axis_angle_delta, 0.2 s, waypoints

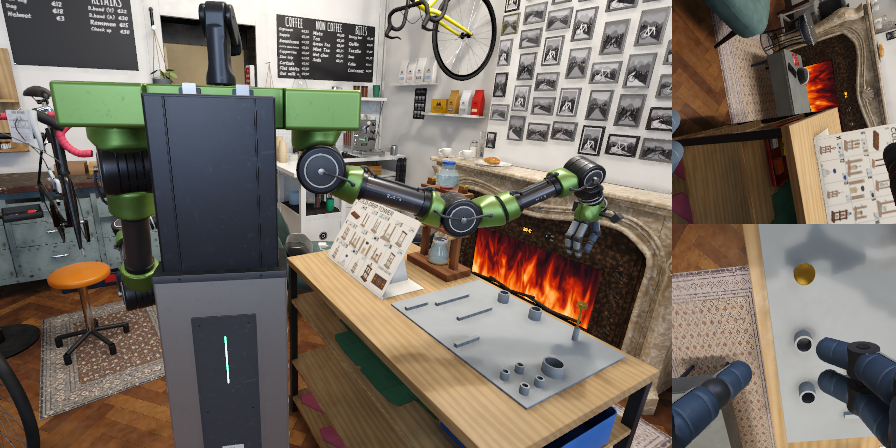R 28 -970 269, 0 -1 -100, -31 95 0, 42, tips 0 -30 145, 12 29 147, -12 29 146. L 610 195 184, 57 -72 -40, -10 -54 84, 126, tips 0 75 145, 12 -74 147, -12 -74 147. Base. Camera -861 -97 657, 94 -17 -31, -17 -99 2

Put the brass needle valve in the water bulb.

right position: -4.4 0.4 -4.4; rotation: -0.04 0.03 -1.00 9.5; gripper: 4.2; thumb: 0.0 0.0 0.0; index: 0.0 0.0 0.0; middle: 0.0 0.0 0.0
left position: 0.0 0.0 0.0; rotation: 0.33 -0.94 0.09 0.1
base: 0.0 0.0 0.0
